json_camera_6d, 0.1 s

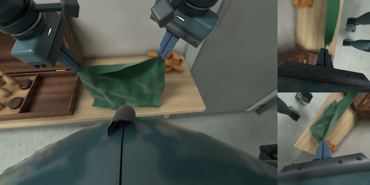R 65 -106 330, -21 39 90, -82 -57 6, 2. L -168 -73 336, 18 35 92, -3 93 -35, 2. Base. Head -5 55. Camera 1306, 0 -57 -82
{"right": {"position": [0.065, -0.106, 0.330], "rotation": [-0.532, 0.726, -0.436, -0.821, -0.568, 0.056], "gripper": 0.002}, "left": {"position": [-0.168, -0.073, 0.336], "rotation": [0.983, -0.036, -0.178, -0.029, 0.934, -0.355], "gripper": 0.002}, "base": [0.000, 0.000, 0.000], "head": [-0.089, 0.960]}

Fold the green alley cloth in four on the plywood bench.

{"right": {"position": [0.063, -0.110, 0.347], "rotation": [-0.532, 0.724, -0.439, -0.822, -0.565, 0.064], "gripper": 0.004}, "left": {"position": [-0.169, -0.078, 0.353], "rotation": [0.985, -0.033, -0.171, -0.031, 0.933, -0.359], "gripper": 0.000}, "base": [0.000, 0.000, 0.000], "head": [-0.089, 0.960]}
